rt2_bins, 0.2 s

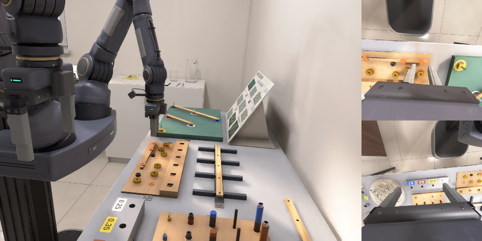R 268 -421 255, 0 0 -100, 0 100 0, 110. L 321 137 65, 0 1 -100, 1 100 1, 31. Base. Camera 538 -801 430, -12 94 -31, 99 13 4

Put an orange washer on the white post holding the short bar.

0 128 128 128 128 128 128 0 128 128 122 127 128 134 182 128 128 128
